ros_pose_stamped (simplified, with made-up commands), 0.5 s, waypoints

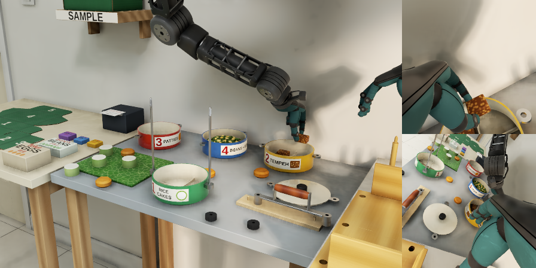R 299 -259 1001, 0 0 -100, 0 100 0, 96, tips 15 -12 123, 21 106 124, 4 106 125, -13 107 122. L 424 44 851, 13 -11 -99, -97 -21 -10, 12, tips 15 -29 124, 15 -67 125, 7 -44 69, -10 -40 61. Base. Camera -697 -626 1294, 68 66 -33, 70 -72 0
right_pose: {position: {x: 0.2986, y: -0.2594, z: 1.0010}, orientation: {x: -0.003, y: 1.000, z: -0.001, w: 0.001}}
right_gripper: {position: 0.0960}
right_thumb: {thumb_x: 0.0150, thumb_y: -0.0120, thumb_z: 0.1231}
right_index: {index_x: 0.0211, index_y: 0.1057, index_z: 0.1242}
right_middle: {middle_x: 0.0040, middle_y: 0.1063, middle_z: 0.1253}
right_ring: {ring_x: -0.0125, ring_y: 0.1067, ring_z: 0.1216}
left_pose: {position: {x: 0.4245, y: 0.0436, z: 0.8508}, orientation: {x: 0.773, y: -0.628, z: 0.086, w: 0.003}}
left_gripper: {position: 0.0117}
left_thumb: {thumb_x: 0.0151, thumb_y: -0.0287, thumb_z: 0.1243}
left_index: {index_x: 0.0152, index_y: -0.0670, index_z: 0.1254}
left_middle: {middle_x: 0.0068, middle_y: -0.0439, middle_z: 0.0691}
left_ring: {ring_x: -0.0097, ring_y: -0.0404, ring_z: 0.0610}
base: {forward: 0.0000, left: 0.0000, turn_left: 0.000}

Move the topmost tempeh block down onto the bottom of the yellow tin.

right_thumb: {thumb_x: 0.0149, thumb_y: -0.0120, thumb_z: 0.1231}
left_pose: {position: {x: 0.4234, y: 0.0425, z: 0.8119}, orientation: {x: 0.772, y: -0.630, z: 0.085, w: 0.003}}
left_gripper: {position: 0.0000}
left_thumb: {thumb_x: 0.0158, thumb_y: -0.0349, thumb_z: 0.1228}
left_index: {index_x: 0.0159, index_y: -0.0611, index_z: 0.1243}
left_middle: {middle_x: 0.0067, middle_y: -0.0438, middle_z: 0.0697}
left_ring: {ring_x: -0.0098, ring_y: -0.0404, ring_z: 0.0616}
base: {forward: 0.0001, left: -0.0001, turn_left: 0.000}
